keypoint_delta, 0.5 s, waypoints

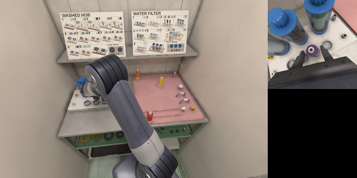R -236 603 550, 7 82 57, 99 0 -12, 56. Base. Camera 738, 0 70 71, 100 0 0

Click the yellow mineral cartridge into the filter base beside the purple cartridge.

R501452469496500500505500499 B500500500
